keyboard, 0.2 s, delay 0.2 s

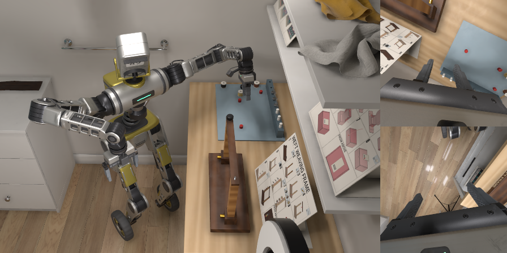R -268 1149 975, 0 100 0, 79 0 61, 110. L 274 1144 1447, 10 97 -24, -14 25 96, 50. Base. Camera 1437, 0 68 73, 100 0 0

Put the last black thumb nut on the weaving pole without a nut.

L> d17 f19 w42 k1 q8 j2
